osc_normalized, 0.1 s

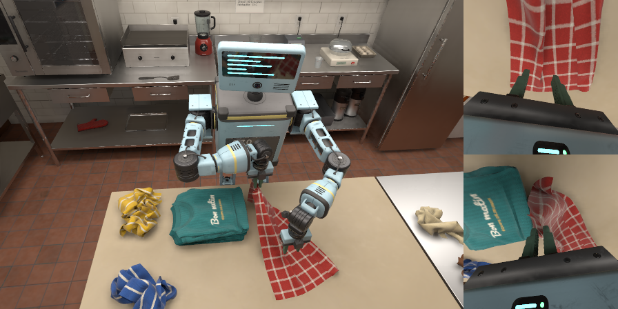R 303 -3 1044, 1 0 -100, -10 99 0, 11. L 578 98 947, 0 0 -100, -9 100 0, 45. Base. Camera 1153 -238 2004, -74 10 -67, 10 99 3

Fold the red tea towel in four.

[-0.001, 0.034, 0.000, 0.000, 0.000, 0.000, 0.88, 0.000, 0.000, 0.000, 0.000, 0.000, 0.000, 0.18, 0.000, -0.032, 0.001]
